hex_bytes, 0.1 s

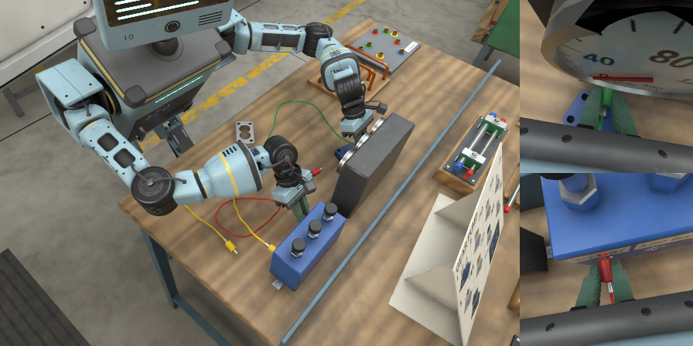R 172 872 530, 39 86 -33, -65 -1 -76, 16. L 383 872 784, 40 84 -35, -64 -1 -77, 16. Base. Camera 928, 5 79 61, 100 -6 0

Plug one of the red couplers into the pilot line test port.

8017F9805800800800FEE800800800800800800FF3800800800
